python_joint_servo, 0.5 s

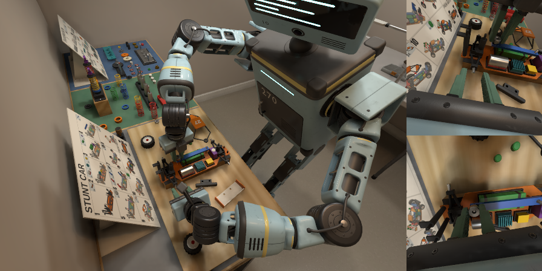R joints 132 6 -122 78 -65 66 146, 541 -24 101, 0 -1 -100, -99 -10 0, 21. L joints 90 37 -72 74 124 -60 107, 589 101 88, 0 -85 -53, -100 0 -1, 30. Torso joints 425. Base. Camera 708 437 742, -35 -59 -73, -88 47 4
right.servo_j([2.307, 0.102, -2.134, 1.363, -1.132, 1.150, 2.548])
right.gripper.move(0.021)
left.servo_j([1.563, 0.637, -1.251, 1.285, 2.167, -1.039, 1.861])
left.gripper.move(0.030)
torso.move(0.425)
base.move(0.000, 0.000, 0.000)

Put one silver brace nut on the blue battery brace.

right.servo_j([2.323, 0.092, -2.166, 1.363, -1.099, 1.127, 2.842])
right.gripper.move(0.032)
left.servo_j([1.563, 0.638, -1.251, 1.287, 2.167, -1.038, 1.863])
